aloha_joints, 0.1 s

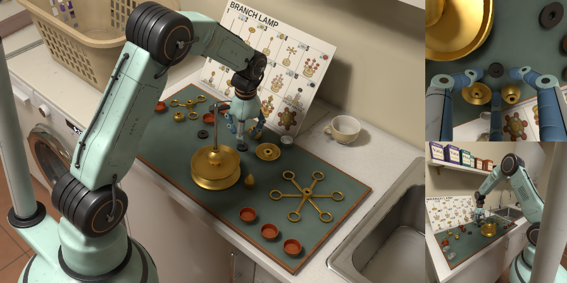R joints 0 25 101 0 48 -30, 488 5 69, -1 1 -100, 87 50 0, 47, tips 0 -32 147, 27 16 147, -27 16 146. Torso joints 291. Base. Camera -315 -627 1014, 53 49 -69, 68 -73 0
[-0.006, 0.437, 1.757, 0.008, 0.835, -0.523, 0.33, 0.000, -0.032, 0.147, 0.027, 0.016, 0.147, -0.027, 0.016, 0.146, 0.291, 0.000, 0.000, 0.000]

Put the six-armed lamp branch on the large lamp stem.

[-0.008, 0.440, 1.763, 0.005, 0.823, -0.520, 0.33, 0.000, -0.032, 0.147, 0.027, 0.016, 0.147, -0.027, 0.016, 0.146, 0.291, 0.000, 0.000, 0.000]
